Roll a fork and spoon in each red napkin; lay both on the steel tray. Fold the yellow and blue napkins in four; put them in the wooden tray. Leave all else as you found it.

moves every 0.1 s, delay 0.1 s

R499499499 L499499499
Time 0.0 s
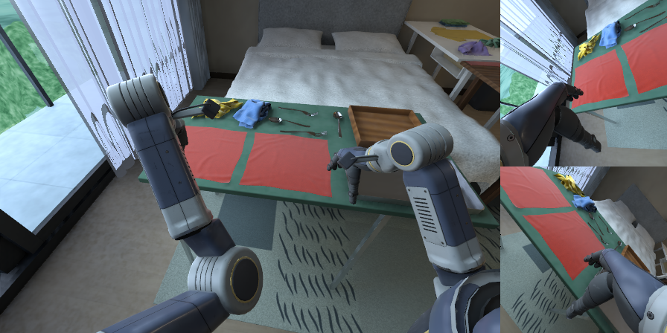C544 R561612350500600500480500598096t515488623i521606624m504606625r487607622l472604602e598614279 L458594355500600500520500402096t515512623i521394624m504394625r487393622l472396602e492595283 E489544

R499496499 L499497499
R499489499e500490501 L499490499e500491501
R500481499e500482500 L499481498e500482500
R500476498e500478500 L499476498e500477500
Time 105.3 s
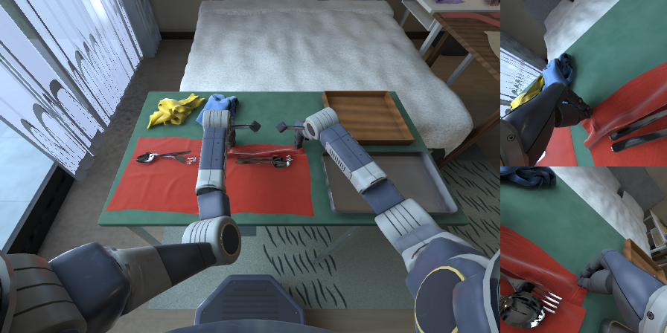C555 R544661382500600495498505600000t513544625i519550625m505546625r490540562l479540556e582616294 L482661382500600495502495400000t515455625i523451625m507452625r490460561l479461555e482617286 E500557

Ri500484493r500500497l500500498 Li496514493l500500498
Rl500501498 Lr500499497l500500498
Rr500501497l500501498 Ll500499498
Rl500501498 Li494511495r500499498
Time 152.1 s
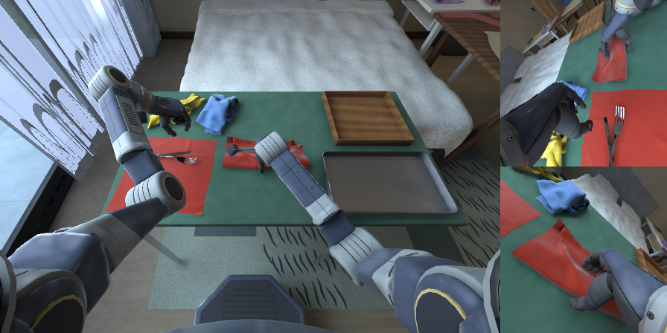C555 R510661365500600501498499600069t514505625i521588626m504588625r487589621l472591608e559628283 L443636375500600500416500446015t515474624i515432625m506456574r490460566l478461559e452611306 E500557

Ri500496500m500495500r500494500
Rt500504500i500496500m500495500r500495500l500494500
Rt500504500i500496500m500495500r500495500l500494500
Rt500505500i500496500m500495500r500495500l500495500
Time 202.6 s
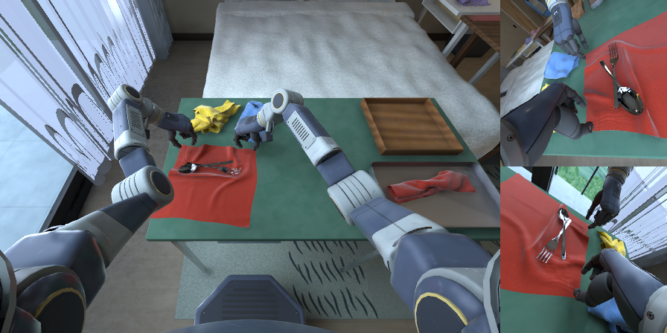C556 R498655375501600499404501528020t515523624i515572626m506544575r490541565l478539559e557611308 L443655377500600500405500468019t514476625i515429626m506456574r491460566l478461560e446609308 E500557

R500505504500500500500 L500505504
R499507504 L500506504
R499508504 L500507504
R500509504 L499508504499500501500
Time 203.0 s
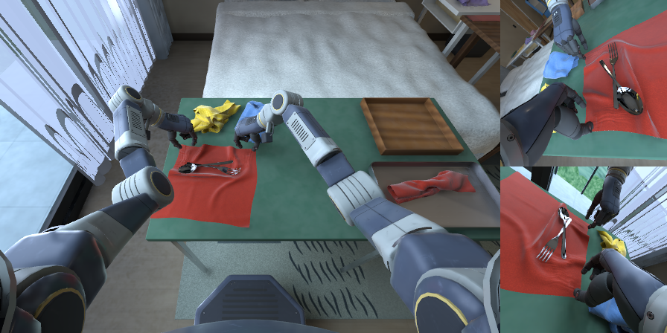C556 R498657375501600500404501528020t515523624i515572626m506544575r490541565l478539559e557611307 L443657377500600500405500468019t514476625i515429626m506456574r491460566l478461560e446609308 E500557

R500509504500500500500 L500510505
R500509504 L500509505
R500509505 L500509505
R500508505 L500508505
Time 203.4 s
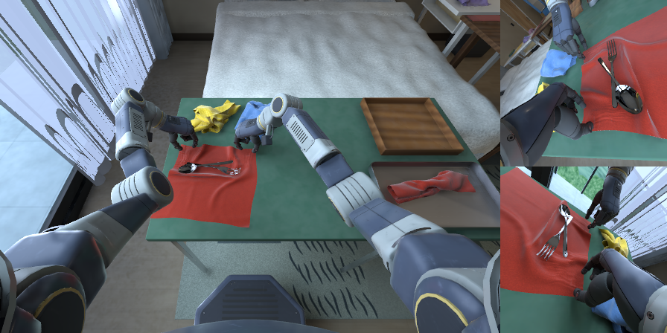C556 R498660375501600500404501528020t515523624i515572626m506544575r490541565l478539559e556611307 L443659377499600499405498468019t514476625i515429626m506456574r491460566l478461560e446609308 E500557

R500506504 L500506505
R500505504 L499505504
hold
Ri499499500 L500503505
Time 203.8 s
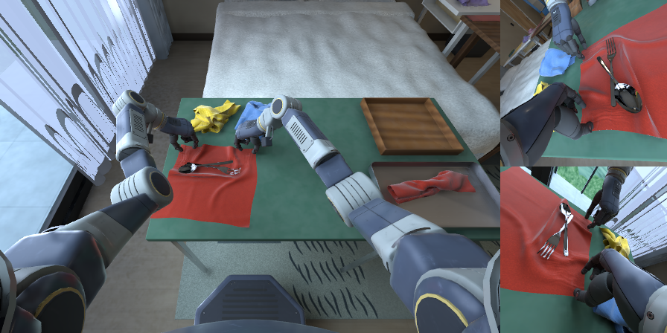C556 R498660375501600500404501528020t515523624i515572626m506544575r490541565l478539559e556611307 L443660377499600499405498468019t514476625i515429626m506456574r491460566l478461560e445609308 E500557

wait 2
R500505504i500498499 L500504505
R500507504 L499506505
R500508504 L499508505
R500508504 L499509505
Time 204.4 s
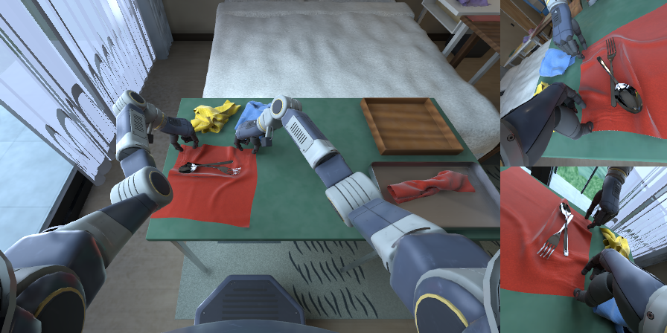C555 R498661376501600500404501528019t514523624i515570625m507544575r490541565l478539559e556611308 L443661377499600500405499468018t514476625i515430625m506456574r491460566l478461560e445609308 E500557

Rt501505500i501496500m500500499
R500509504t502511498i502491498m500500497r500500498l501501498
R500510504t502517496i502485496r500500497 Li499499500
Rt501512497i501490498m500500497l501501497 Lt501500499
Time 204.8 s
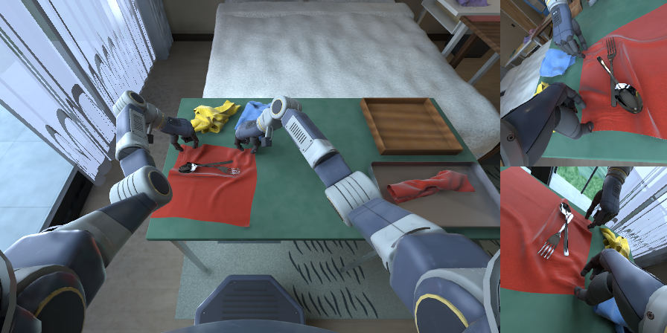C555 R498661376501600500404501528005t516532622i516561623m507544572r490541564l479540558e556611308 L443661378499600500405499468018t515477625i515430625m506456574r491460566l478461560e445609309 E500557

Rt500503500i500498501m500500497r500500497
R499508504t499496502i499504502m500500497r500500497l500500498
Ri499505502m500500497l500500498 L499509504
R500509504m500500497r500501498 Lt500499500i500500501
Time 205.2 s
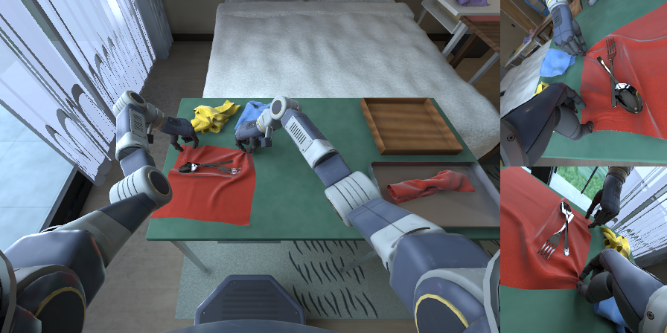C555 R497661376501600500404501528000t516537622i517557623m507544568r490541561l479540555e556611308 L443661378499600500405499468018t515476624i515430625m506456574r491460566l478461560e445609309 E500557

Rt500495502i499505502m500500499 Lt500493499i501506499m500500499r499500498l501500499
Rm500500501r500500501l500500501 Lt501487497i502512497m500500497r500500497l501500497
Rt500494502i499506502m500500503l500500502 Lt500502501i500499500m500500501r499500500l501500500
Rr500499503 Li499493502r500500501l500500501
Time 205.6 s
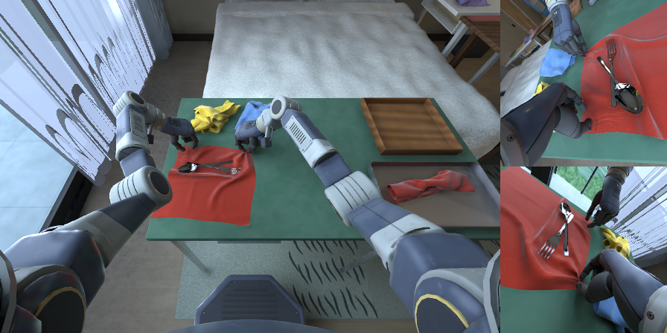C555 R497661376501600500404501528000t516536622i516557623m507544568r490541561l479540555e556611308 L443661378499600500405499468006t516468622i516438623m506457572r490460564l479461558e445609308 E500557

Rt499499501i499501501m500500503l500500502 Lt499502502i499497502r500500502
R500510504t500507498i501494498m499500500r499500500l501500500 L500509505
Rt501515495i502486495m500500497r499501498l500500498 L501510505t499496500i499501501
R500510505t502516494i503484494r500500497 L501510505t500495500i500502501
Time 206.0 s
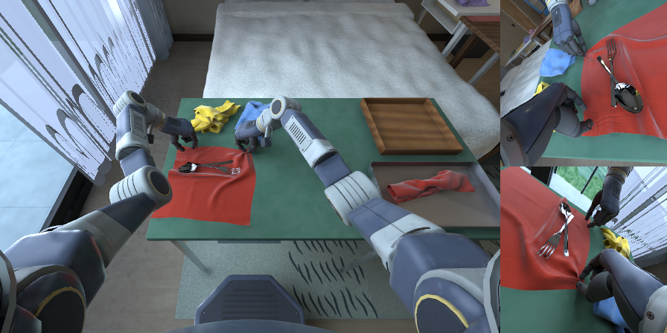C555 R497661376501600500404501528000t516541621i517554622m506544569r490541562l479540556e555611308 L443661378499600500405499468010t515471624i516436625m506457574r490460566l479461559e445609309 E500557

R499510505m500500497r500501497l500501498 L501510505t500496500i500502501
R499510505m500500497r500501497l501501498 L501510505t501496499i500501500
R499510505t501512496i501489496m500500497l501501498 Lt501488497i501510497m500500497r500500498l500500498
R498510505t501509498i501492498m500500497r500501498l500501498 L500510504t502480493i503517493r500500497
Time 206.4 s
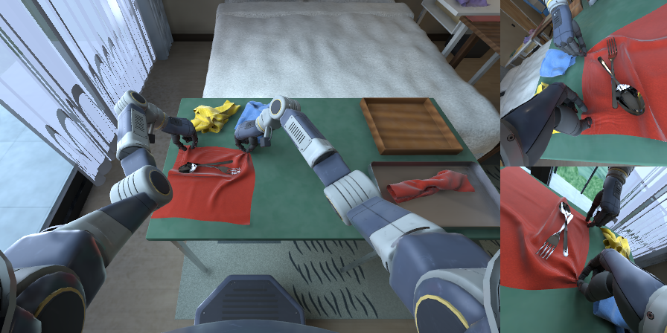C555 R497661377501600500404500528000t516540621i517553623m507544565r490542558l479541553e555611309 L444661378499600500405499468000t516464623i516442624m506456574r490460566l479461559e445609309 E500557

Rt500505499i500496499m500501498r500501498 L500509504t502481493i503517493m500500497r500500497l501500497
Rt500503500i500498500l500500498 Lt501488495i502512495m500500497r500500497
R500511503t500502500i499500500l500500499 Lt500490497i501509497m500500497r500500497l501499498
Rt500500501i500502501m500500501l500500501 L499508505t500492498i501507498m500500497r500500497l501500498
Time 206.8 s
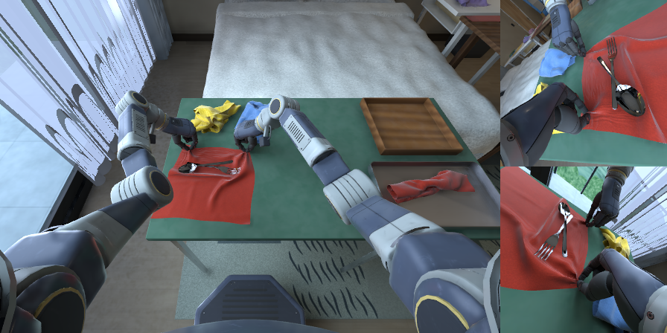C555 R496661377501600500404501528000t515540623i517552623m507545563r490542556l478542551e555610309 L444661378499600500405499468000t516459622i517445623m506456570r490460562l479461556e445609309 E500557

Rt500499501m500499502r500500502l501499502 Lt500495499i500505499m500500497r500500497l500500498
Rt500498501i499503501m500499504r500499503l501499503 Lt500497499i500503499m500500497l500500498
Rm500499504r500499504l501499503 Lt500499500i500501500m500500497r500499497l500500498
Rt500501500i500499500m500500504r500499503l500499503 Lt500495499i500504499m500499498r500499499l500499499
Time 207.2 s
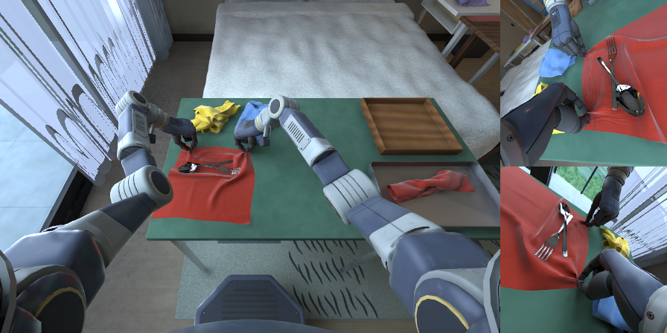C555 R496661377501600500404501528000t515540623i517553624m507544567r490542559l479541554e555610309 L444661378499600500405499468000t516460623i517445623m506456566r490460559l479460553e445609309 E500557

R500510503t501508497i501493497m500500502l500500501 L499507505t501489496i502510496r499499499
R500509503t502515494i503486494m500500499r500500499l500500499 Lt501485494i502513494m500499498r499499499l500499499
R500508504t502515494m500500497r500500497l501501498 L499506505i502514494l500499499
R501507503l501501498 Lr500499499
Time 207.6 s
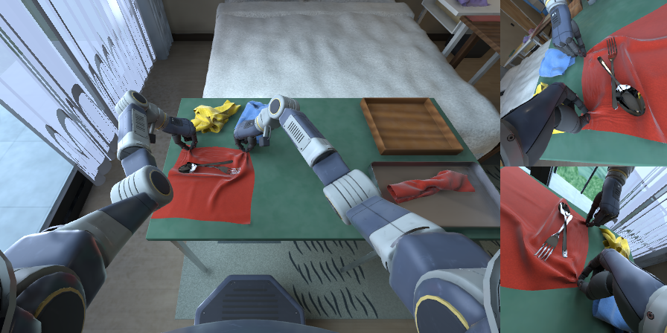C555 R496661377501600500404501528000t515543622i519551623m507544567r490541560l478540554e555610308 L444661378499600499405499468000t516459623i516445623m506455564r490459557l478459552e445609308 E500557

Rm500500497r500501497l500501498 Lm500500499r500499499l500499499
Ri500487494l500501498 L500505504
Rm500501498 Lr500499499
Rm500501498r499501499
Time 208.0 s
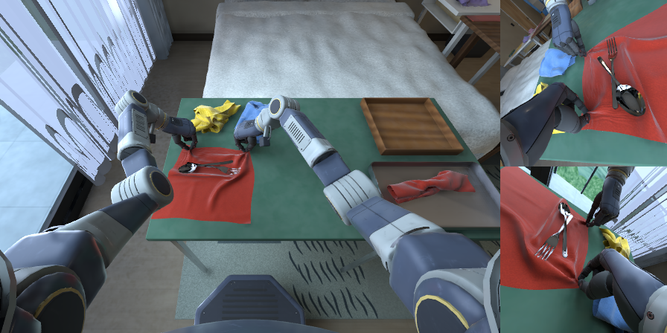C555 R496661376501600500404501528000t513543622i517552623m507544564r490542557l478542552e555611308 L445661378499600499405499468000t515459623i516445623m506455563r490458556l478458551e446609308 E500557

Rl500500499
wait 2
R501505503 L499503503
R501502501 L499501502
R501499499 L499497500
